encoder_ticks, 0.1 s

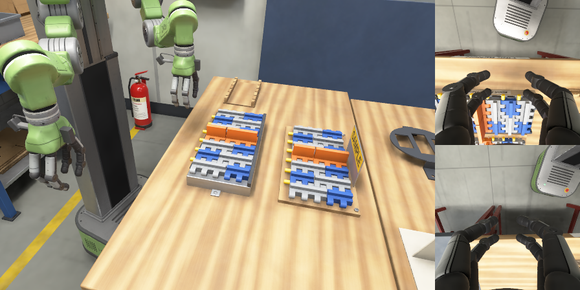R joints 46 -24 74 62 121 146 -30, 343 -475 972, 0 0 -100, -25 97 0, 31, tips 19 -24 147, 18 24 147, -18 23 147, -18 -24 146. L joints -36 -23 59 82 105 165 65, 364 -9 970, 0 0 -100, -25 97 0, 60, tips 18 38 147, 18 -38 146, -18 -37 147, -18 38 147. Torso joints 791. Base. Camera 877 -775 1434, -37 73 -58, 88 47 3
2577,1776,2886,2758,3424,3715,1707,31,19,-24,147,18,24,147,-18,23,147,-18,-24,146,1638,1788,2722,2982,3241,3925,2791,60,18,38,147,18,-38,146,-18,-37,147,-18,38,147,791,0,0,2048

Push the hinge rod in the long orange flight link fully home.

2577,1776,2886,2758,3424,3714,1707,31,19,-24,147,18,23,146,-18,23,147,-18,-23,147,1642,1805,2718,2969,3243,3923,2789,60,18,38,147,18,-38,146,-18,-38,147,-18,38,147,791,0,0,2048
